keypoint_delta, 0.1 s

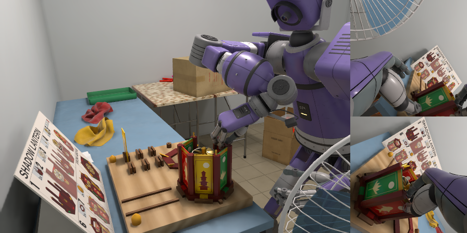R 122 327 686, -29 86 41, -93 -15 -34, 0, tips 14 39 124, 24 53 126, 6 55 126, -10 43 56. L 252 373 546, -83 7 55, 55 -11 83, 70, tips 15 -4 124, 21 -89 126, 4 -89 125, -12 -90 122. Base. Camera 486, -2 32 95, 100 5 0

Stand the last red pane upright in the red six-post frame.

R500500500504501502496500499t500498500i500502500m500502500r500500500 L500500500498501497503500504t500500500i500501500m500500500r500500500 B500500500
